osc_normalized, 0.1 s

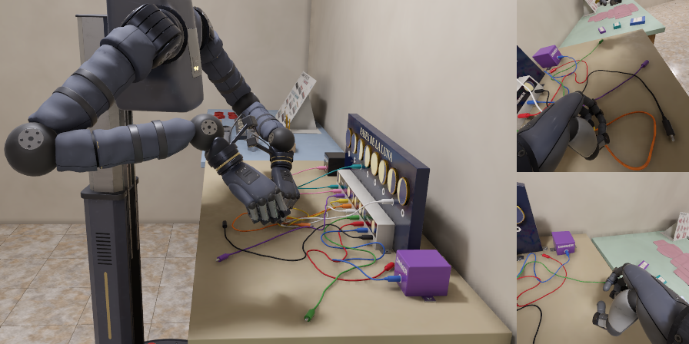R 335 -330 152, 22 26 -94, 77 -64 0, 10, tips 17 29 107, 18 65 107, 7 43 74, -10 40 66, -21 39 59. L 318 -1 29, -33 -11 -94, -50 86 7, 0, tips 17 -41 107, 20 -52 108, 7 -45 64, -10 -43 57, -22 -42 52. Base. Camera 375 -1306 558, -6 95 -30, 100 8 2

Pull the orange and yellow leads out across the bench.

[0.000, 0.000, 0.000, 0.000, 0.000, 0.000, 0.80, 0.000, 0.000, 0.000, 0.000, 0.000, 0.000, 0.000, 0.000, 0.000, 0.000, 0.000, 0.000, 0.000, 0.000, 0.000, 0.031, 0.014, -0.002, 0.000, 0.001, 0.006, 1.00, 0.000, 0.000, 0.000, 0.000, 0.000, 0.000, -0.002, 0.001, 0.010, 0.001, 0.004, 0.008, 0.000, 0.003, 0.006, 0.000, 0.000, 0.000]
